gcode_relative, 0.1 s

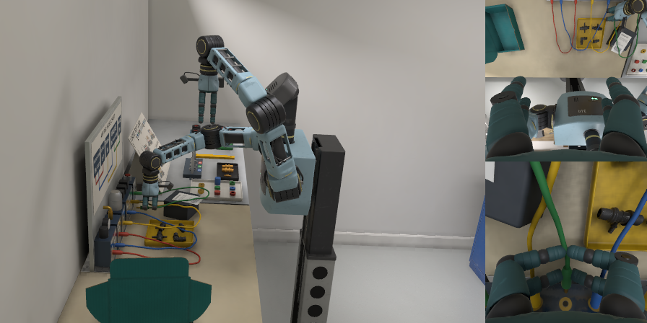R 548 -174 43, -1 0 -100, -5 100 0, 0, tips 19 -8 108, 19 8 108, -19 12 107, -19 -11 107. L 331 109 545, 0 0 -100, 0 -100 0, 112, tips 19 66 131, 19 -66 131, -19 -66 131, -19 66 131. Base. Camera 302 1826 1032, -5 -93 -35, -100 3 6

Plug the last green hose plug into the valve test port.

T1 G91 G1 X6.1 Y0.2 Z1.0
